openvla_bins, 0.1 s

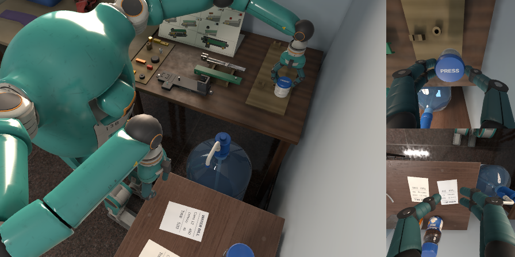R -94 143 746, 1 58 82, 33 -77 54, 35, tips 0 -27 145, 12 25 147, -12 25 147. L 370 -191 1152, 1 58 81, 88 37 -28, 51, tips 0 34 145, 12 -34 146, -12 -34 147. Base. Camera 963, 0 -58 -82

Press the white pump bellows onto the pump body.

128 128 128 128 128 128 71 128 128 128 128 128 128 128 128 128 121 129 113 128 128 128 73 128 128 128 128 128 128 128 128 128 128 128 128
